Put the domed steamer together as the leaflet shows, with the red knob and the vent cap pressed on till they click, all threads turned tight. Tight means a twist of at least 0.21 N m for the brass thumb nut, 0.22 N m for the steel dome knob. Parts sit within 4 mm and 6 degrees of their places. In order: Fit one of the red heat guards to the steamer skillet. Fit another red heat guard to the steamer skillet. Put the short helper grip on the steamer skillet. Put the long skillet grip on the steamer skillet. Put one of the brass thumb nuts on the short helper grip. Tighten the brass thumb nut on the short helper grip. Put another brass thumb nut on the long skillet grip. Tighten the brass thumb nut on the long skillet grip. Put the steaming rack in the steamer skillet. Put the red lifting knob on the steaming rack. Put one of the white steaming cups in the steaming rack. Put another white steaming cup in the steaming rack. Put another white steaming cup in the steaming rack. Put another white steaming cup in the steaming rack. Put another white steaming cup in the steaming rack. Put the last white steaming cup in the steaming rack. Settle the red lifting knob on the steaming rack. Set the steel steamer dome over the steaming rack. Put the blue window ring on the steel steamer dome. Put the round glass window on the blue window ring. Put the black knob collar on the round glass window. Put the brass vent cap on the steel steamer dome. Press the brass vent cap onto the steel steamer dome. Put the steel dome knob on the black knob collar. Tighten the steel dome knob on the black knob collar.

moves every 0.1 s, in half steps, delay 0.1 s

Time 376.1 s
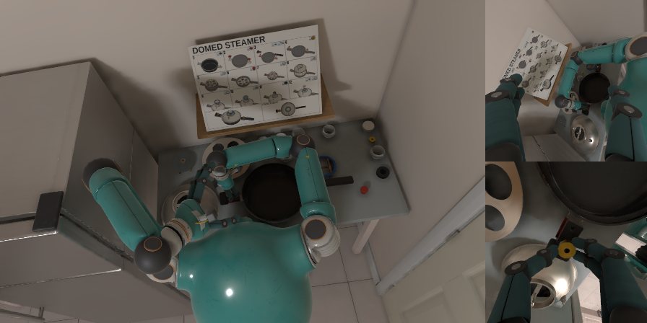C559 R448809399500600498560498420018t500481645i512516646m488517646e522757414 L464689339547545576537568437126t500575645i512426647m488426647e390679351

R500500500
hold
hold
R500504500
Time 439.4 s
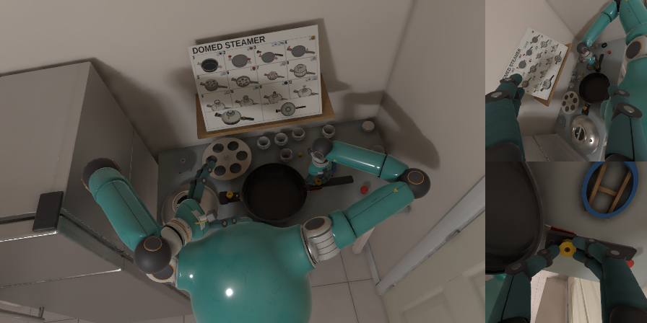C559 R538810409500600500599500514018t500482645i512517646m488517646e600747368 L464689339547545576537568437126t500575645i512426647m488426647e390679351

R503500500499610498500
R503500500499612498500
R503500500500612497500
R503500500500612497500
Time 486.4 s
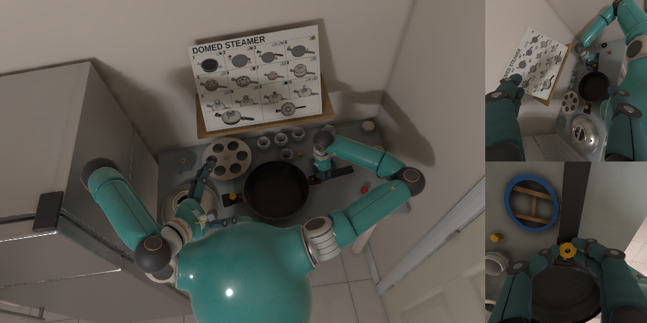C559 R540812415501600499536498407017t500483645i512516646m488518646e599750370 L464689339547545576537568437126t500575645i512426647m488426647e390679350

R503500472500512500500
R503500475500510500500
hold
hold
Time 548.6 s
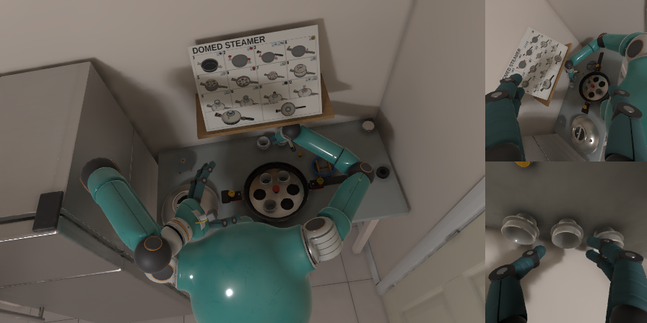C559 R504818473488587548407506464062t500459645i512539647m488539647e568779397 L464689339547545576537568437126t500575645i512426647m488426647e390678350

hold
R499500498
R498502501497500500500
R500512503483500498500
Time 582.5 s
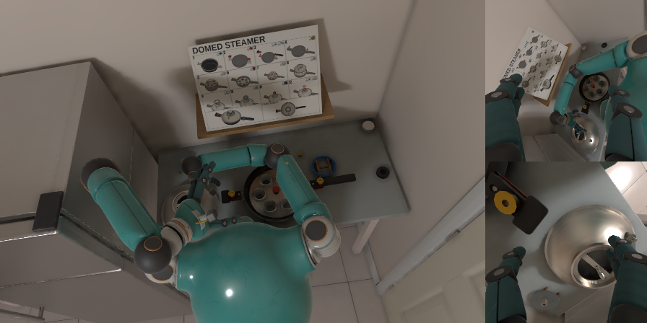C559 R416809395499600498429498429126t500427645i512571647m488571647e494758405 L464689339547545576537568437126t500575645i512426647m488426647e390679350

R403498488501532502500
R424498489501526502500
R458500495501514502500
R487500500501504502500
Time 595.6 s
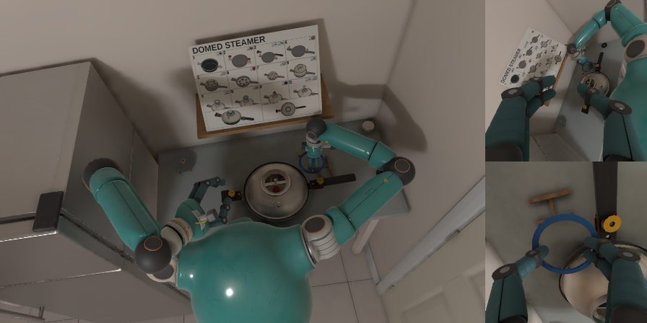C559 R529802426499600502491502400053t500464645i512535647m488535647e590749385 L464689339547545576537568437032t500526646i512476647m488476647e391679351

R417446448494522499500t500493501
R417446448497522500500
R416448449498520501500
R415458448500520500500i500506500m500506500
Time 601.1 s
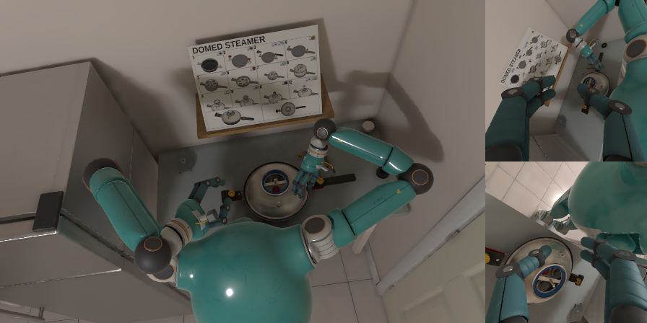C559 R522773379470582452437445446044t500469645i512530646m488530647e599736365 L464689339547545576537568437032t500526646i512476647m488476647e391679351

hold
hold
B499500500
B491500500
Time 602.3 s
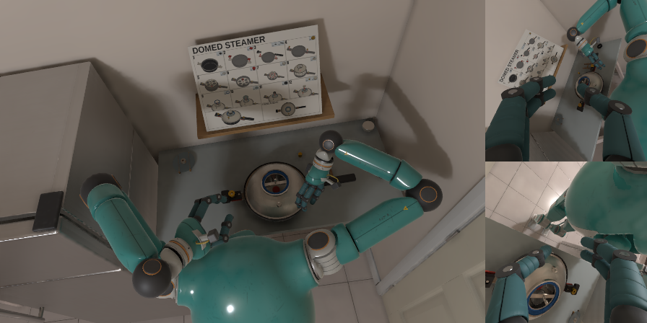C559 R523773368470582451436445447044t500469645i512530646m488530647e601736353 L465689329547545576537568437032t500526646i512476647m488476647e392680340

hold
hold
hold
R500502503
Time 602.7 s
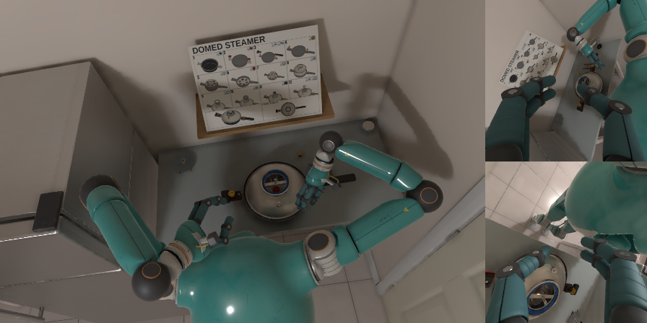C559 R523772367470582452436445447044t500469645i512530646m488530647e601736353 L466689327547545576537568437032t500526646i512476647m488476647e392679339

hold
L499500498
L493494511497486503500e492492478
L485488530492470506500e494486464
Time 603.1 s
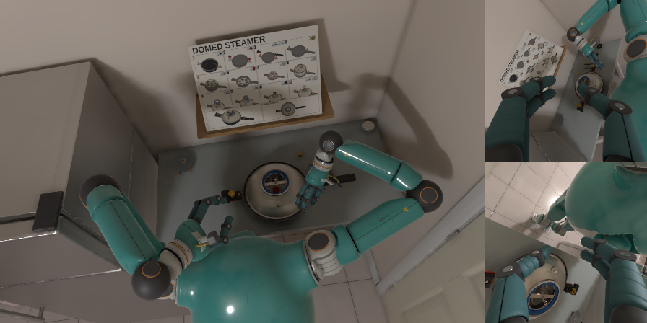C559 R523773367470582452436445446044t500469645i512530646m488530647e601736353 L465689328544546577539568438032t500526646i512476647m488476647e391679338

L478520543489460509500e501490479
L471568554485454510500e505500503
L469594561483452508500e507504515
L469600563485452507500e509508521
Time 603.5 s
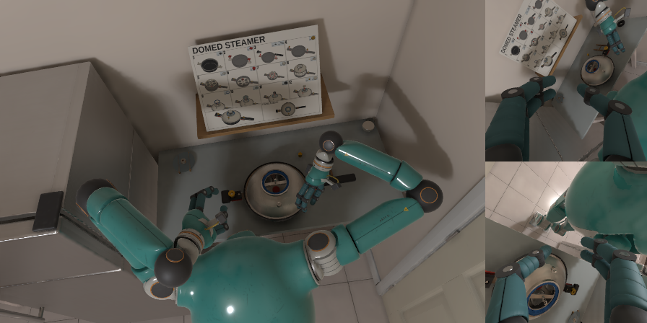C559 R523773367470582452436445446044t500469645i512530646m488530647e601736353 L458701340514556582554565446032t500526646i512476647m488476647e392678337

L470600562484452505500e513510526
L470600562481450502500
L469598561482450499500
L469600563483450498500
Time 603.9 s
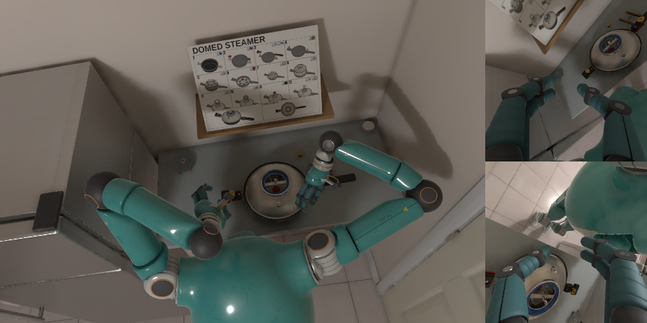C559 R523772367470582452436445446044t500469645i512530646m488530647e601736353 L451723353483566573570561462032t500526646i512476647m488476647e395681344

L467600565482450497500
L469598563483452495500e499522537
L467598565484452493500e493522529
L466598563487450490500e491536543
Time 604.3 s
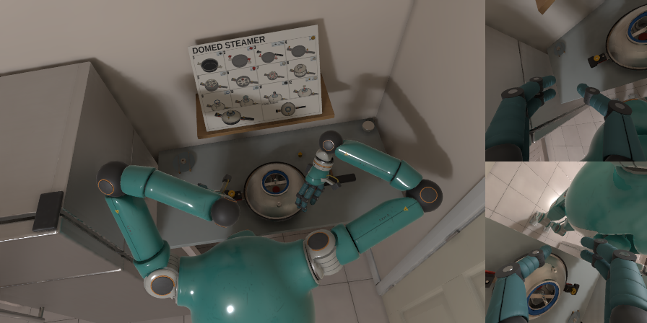C559 R523772367470582452436445446044t500469645i512530646m488530647e601736352 L444745367461575553582554483032t500526646i512476647m488476647e395687353

L466602566486448488500e489542547
L467596567487450487500e486538537
L466594566490450485500e480546539
L465598562490450485500e477556544
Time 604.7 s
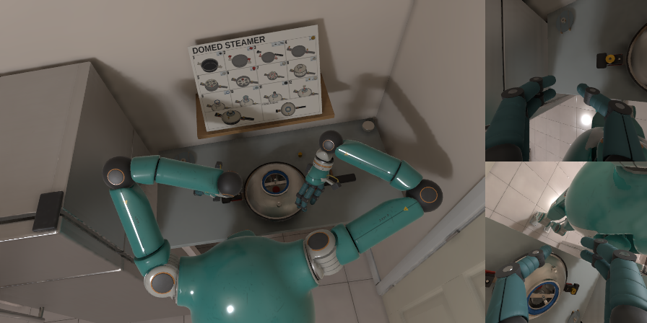C559 R523773367470582452436445446044t500469645i512530646m488530647e601736353 L435770382452585524588545516032t500526646i512476647m488476647e392697364

L477562542497468490500e480540529
L491526517499488496500e490520513
hold
hold
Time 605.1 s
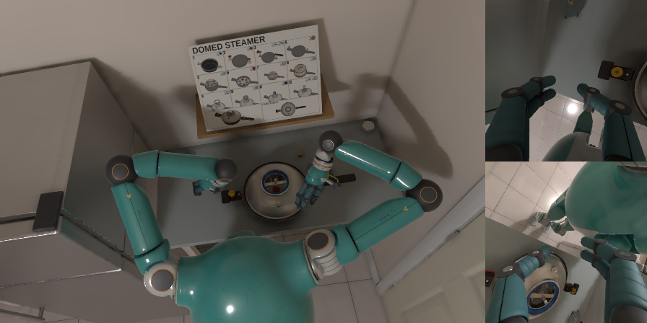C559 R523773367470582451436445447044t500469645i512530646m488530647e601736353 L433776386453587517587542525032t500526646i512476647m488476647e390703368

hold
hold
hold
L500506500499498498500
L499516506496492498500e506498501
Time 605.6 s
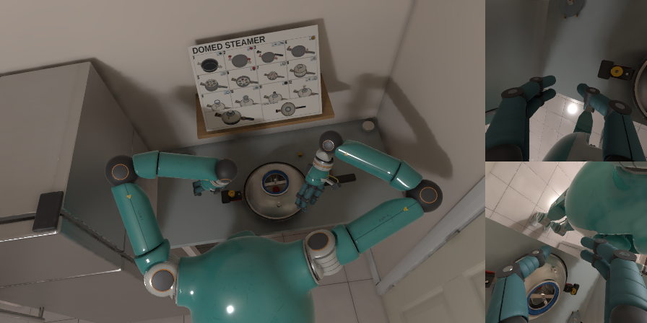C559 R523773367470582452436445446044t500469645i512530646m488530647e601736353 L433776386453587518587542524032t500526646i512476647m488476647e390703368

L496528514492486496500e510494500
L493536521489480493500e510496500
L490542529491474489500e513492497
L483552537493470488500e510496500
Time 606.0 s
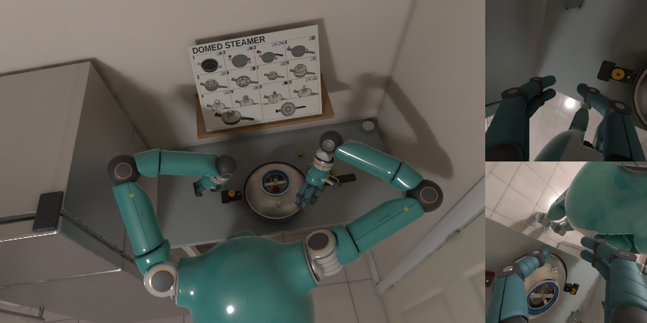C559 R523773367470582452436445447044t500469645i512530646m488530647e601737353 L432783389455589506585541533032t500526646i512476647m488476647e392702368

L478542546498468488500e511488494
L467548552501464489500e517496502
L462536561507466489500e512490496
L456528563512468490500e515490496
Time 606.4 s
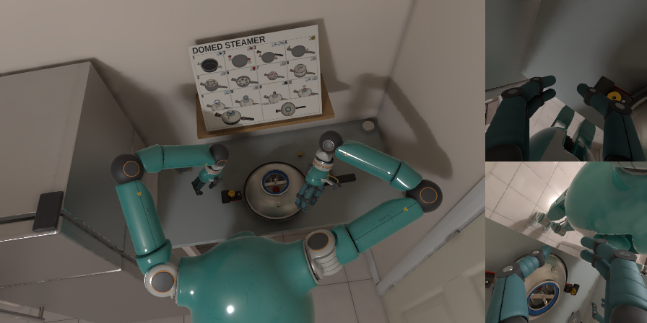C559 R523772367470582452436445446044t500469645i512530646m488530647e601736352 L426793401464593494576533556032t500526646i512476647m488476647e395700367

L455524559514472492500e507494497
L459510554515478496500e506492495
L466508538512486498500e502498499
L479502522507492499500e503496497
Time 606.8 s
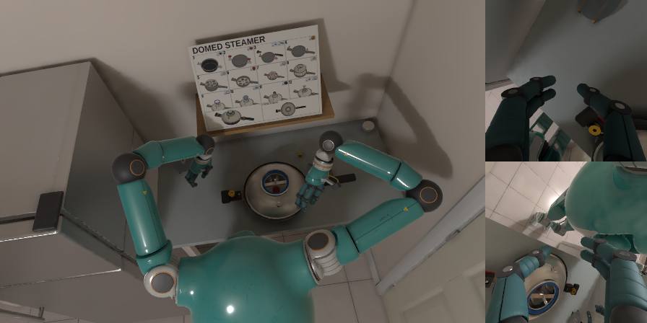C559 R523772367470582452436445446044t500469645i512530646m488530647e601736353 L418797412469595496567525570032t500526646i512476647m488476647e397699367

L492502509e504498499
hold
hold
hold
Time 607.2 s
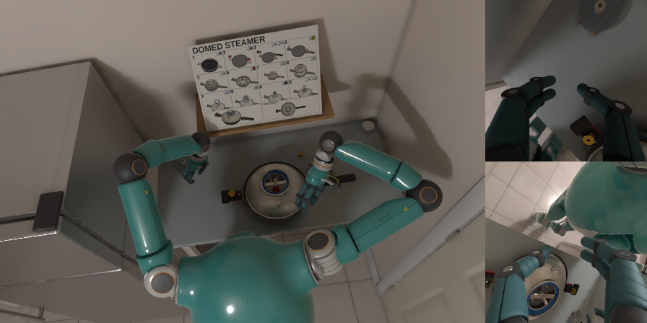C559 R523773367470582452436445446044t500469645i512530646m488530647e601736353 L417797414469595497565523572032t500526646i512476647m488476647e397699367

L475512533525482493500e453516499
L450526568547462485500e410538500
L436534587539454479500e401564510
Re500498500 L438530588518456475500e417586521
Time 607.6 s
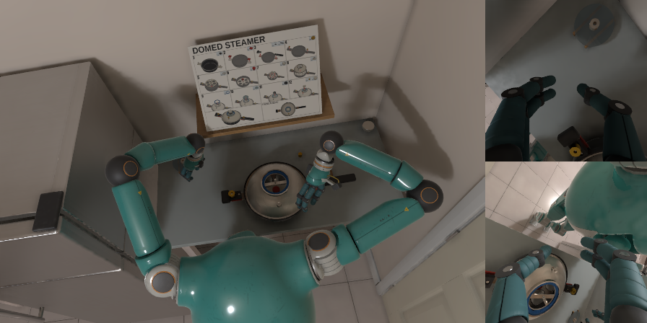C559 R523772367470582452436445446044t500469645i512530646m488530647e601736352 L410801424476596512552502585032t500526646i512476647m488476647e383707368

L445526575494462479500e455588533
L459516558477470485500
L497500500500500500500
L494500502500498500500
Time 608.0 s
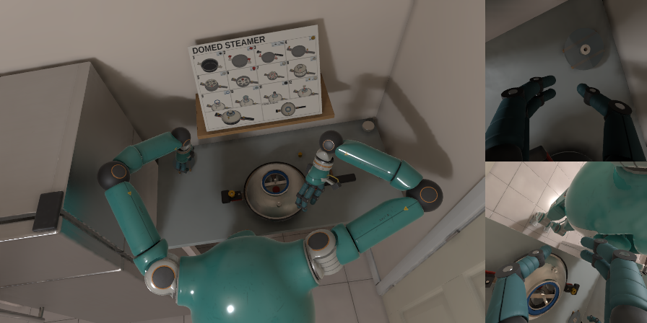C559 R523773367470582452436445447044t500469645i512530646m488530647e601736353 L404804433482598512538495593032t500526646i512476647m488476647e377714370

hold
L503500500
hold
hold
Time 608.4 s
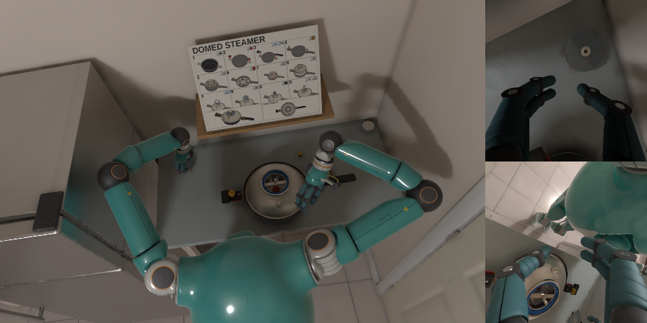C559 R523773367470582452436445446044t500469645i512530646m488530647e601736353 L404804433482598512537495593032t500526646i512476647m488476647e377714370

L500502503500498500500
L495506509499494498500
L487514518496488495500
L482520525495484494500
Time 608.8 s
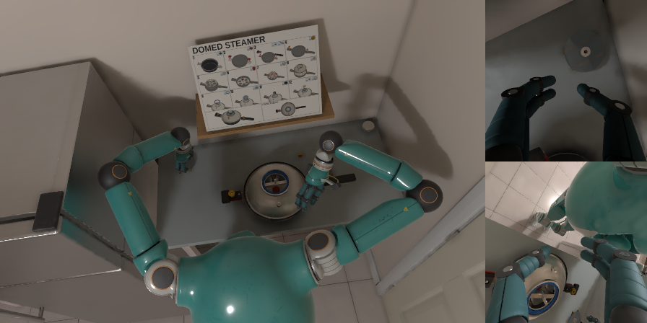C559 R523773367470582452436445446044t500469645i512530646m488530647e601736352 L403805435483598511534496594032t500526646i512476647m488476647e378716372

L477524532493480495500e513530523
L475528536494476492500e516536526
L474532538495472491500e517542527
L472532538497472490500e513546526
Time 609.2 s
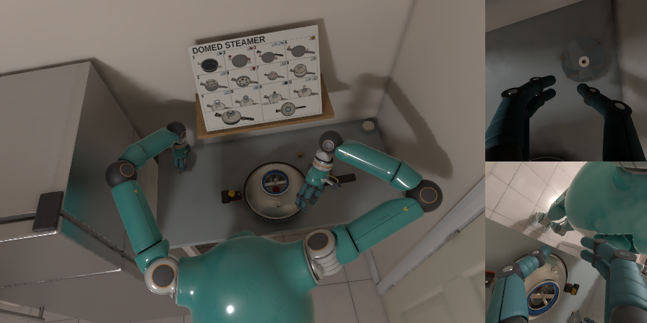C559 R523772367470582452436445446044t500469645i512530646m488530647e601736352 L398812443488599502515499599032t500526646i512476647m488476647e381724377

L473532537497474490500e513548523
L478530533498476488500e513546520
L481526528500480490500e511542517
L485522523501484492500e508536514
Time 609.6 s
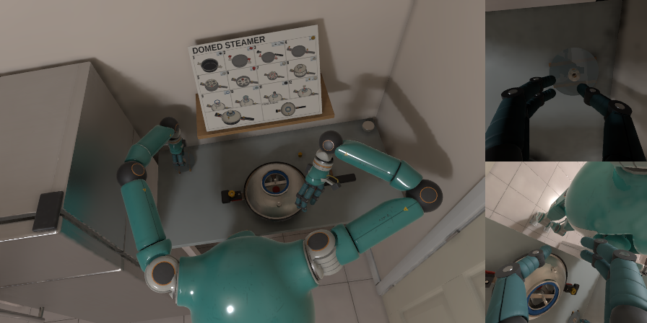C559 R523772367470582452436445446044t500469645i512530646m488530647e601736352 L393817450495600499498501600032t500526646i512476647m488476647e384735382

L489518519501488494500e508530509
L490508513502490496500e505518506
L497506505e503508503
hold
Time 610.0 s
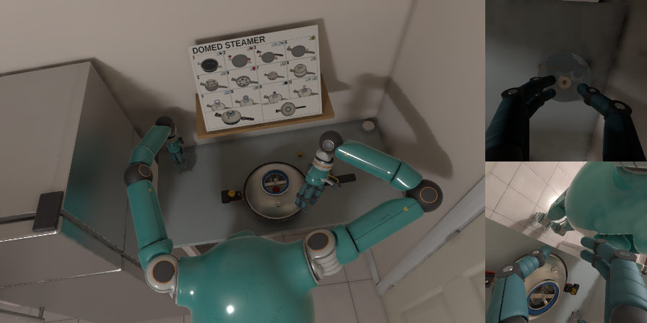C559 R523772367470582452436445446044t500469645i512530646m488530647e601736352 L391821453500600499489501599032t500526646i512476647m488476647e385739383

hold
L500498500500500500500
hold
L502506499
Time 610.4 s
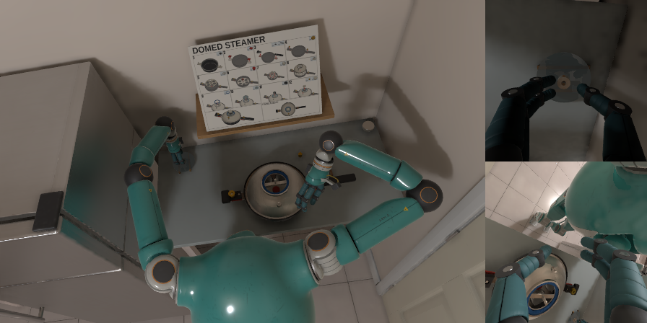C559 R523773367470582452436445446044t500469645i512530646m488530647e601736352 L391821453500600499489501599032t500526646i512476647m488476647e385739383

L503518497499500498500
L505526496e490520500
L503526497
L500520497
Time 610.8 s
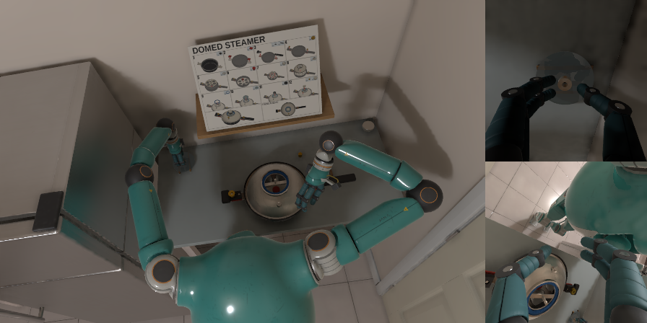C559 R523773367470582452436445447044t500469645i512530646m488530647e601736353 L392826452501600498489502599032t500526646i512476647m488476647e384743383

L501506502
hold
hold
hold
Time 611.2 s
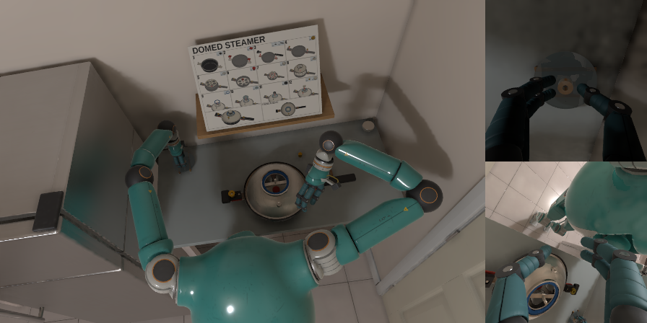C559 R523773367470582452436445446044t500469645i512530646m488530647e601736353 L392827452501600498489502599032t500526646i512476647m488476647e384743383

Lt500494500i500505500m500505500
hold
Li500505500m500505500
Lt500494500i500505500m500505500
Lt500494500i500505500m500505500
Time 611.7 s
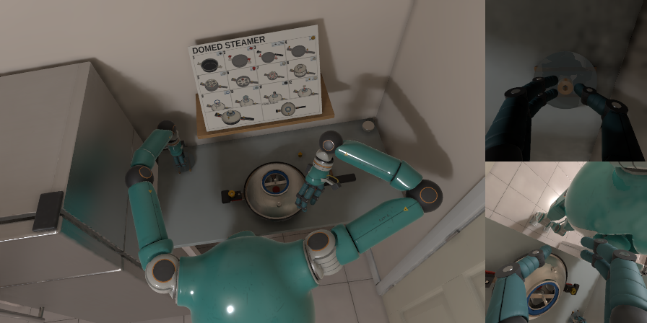C559 R523773367470582452436445446044t500469645i512530646m488530647e601736353 L392827452501600498489502599021t500519646i512482647m488482647e384743383

Lt500494500i500505500m500505500
Lt500501500i500501500m500503500
Lt500494497i500505498m500504498
Lt500488494i500509496m500508496
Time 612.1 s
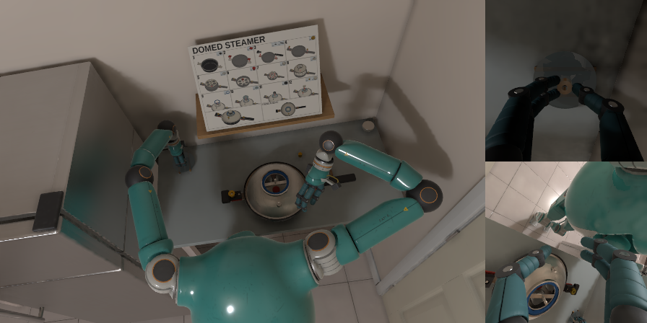C559 R523773367470582452436445446044t500469645i512530646m488530647e601736353 L392827452501600498489502599017t500518646i512483647m488484647e384743383

Lt500483492i500512495m500511495
Lt500484493
Lt500485494
hold
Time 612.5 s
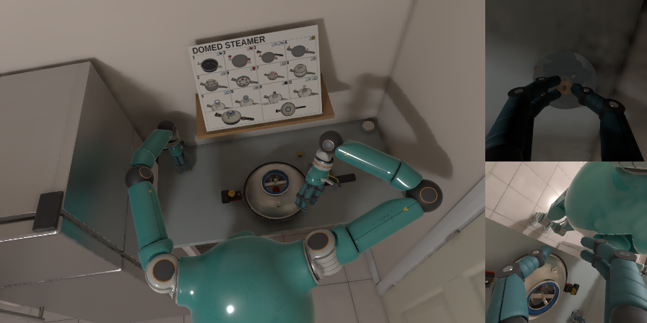C559 R523773367470582452436445446044t500469645i512530646m488530647e601736353 L392827452501600498489502599014t500515645i512484646m488485646e384743383

Li500512496
hold
L500488500
L500464500
L500456500
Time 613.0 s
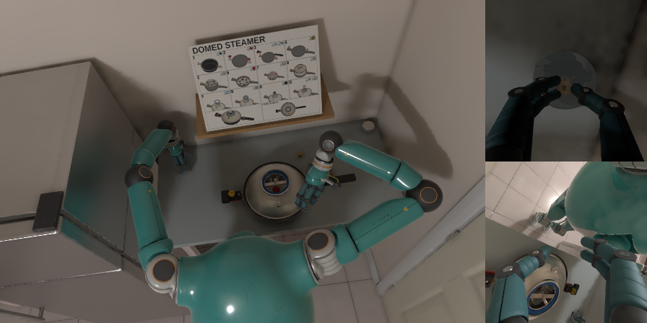C559 R523773367470582452436445446044t500469645i512530646m488530647e601736353 L392822453501600498489502599014t500515645i512484647m488485646e384741383

L500472500
hold
hold
hold
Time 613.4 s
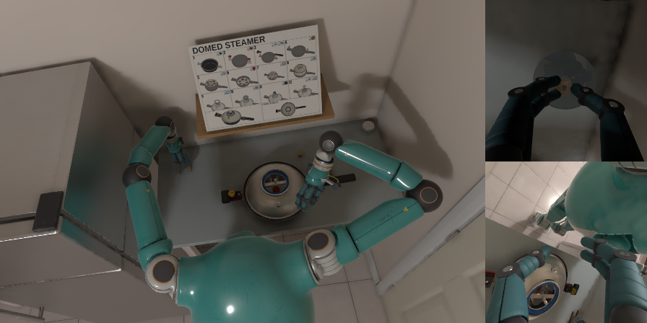C559 R523773367470582452436445446044t500469645i512530646m488530647e601736353 L392820453501600498489502599014t500515645i512484647m488485646e383740383

B497500500
B485500500
B469500500
B456500500
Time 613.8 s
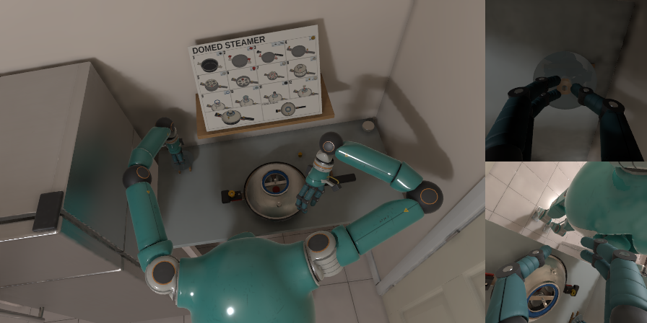C559 R523773362470582451436444447044t500469645i512530646m488530647e601736346 L392821447501600497489503599014t500515645i512484647m488485646e384740376

B451500500
B454500500
L500504503 B464500500
B479500500
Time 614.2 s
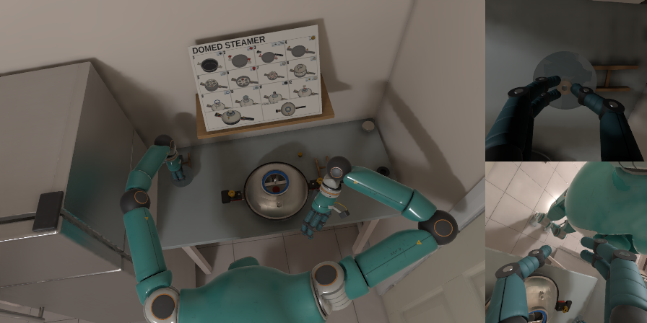C559 R526772339470582452436445446044t500469645i512530646m488530647e604736327 L395820425501600498489502599014t500515645i512484647m488485646e386739357

hold
hold
hold
hold
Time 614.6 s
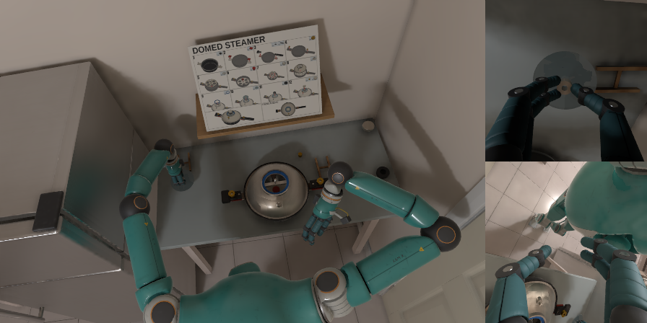C559 R526773340470582451436445447044t500469645i512530646m488530647e604736325 L395821426501600498489502599014t500515645i512484647m488485646e386739355

hold
hold
hold
hold
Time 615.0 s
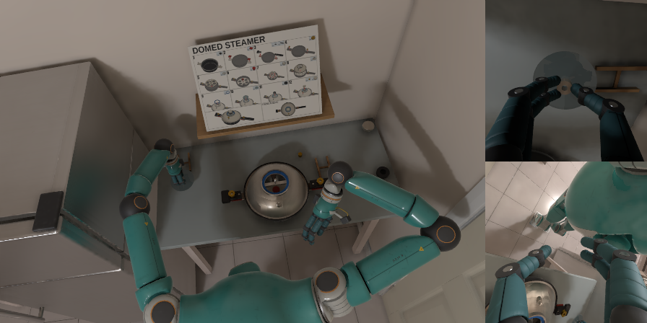C559 R526773340470582452436445446044t500469645i512530646m488530647e604736325 L395820425501600498489502599014t500515645i512484647m488485646e386739355

hold
Lt500486495i500513495
L522504495503494500500
L568514492508480504500
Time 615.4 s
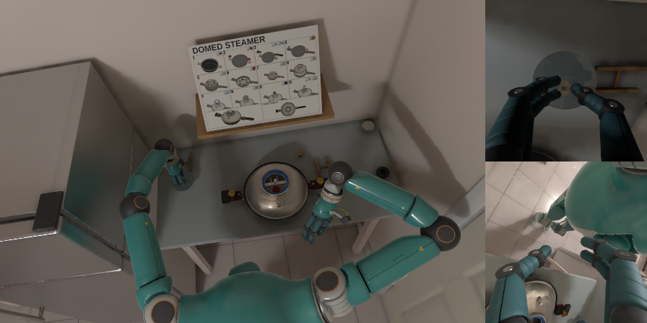C559 R526773339470582452436445446044t500469645i512530646m488530647e604736325 L398821424500600500485500599014t500515645i512484647m488485646e386739355

L600506481512476506500
L606478466510486502500
L595450455506496501500e512436483
L578432450502504499500e502438478
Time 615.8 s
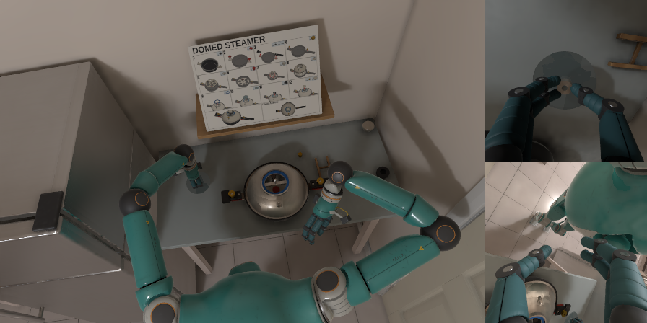C559 R526772339470582452436445446044t500469645i512530646m488530647e604736325 L420815416497600506477493597014t500515645i512484647m488485646e391726353

L568424453499510498500
L566422455496514498500
L570418457495516497500
L570420457495516497500
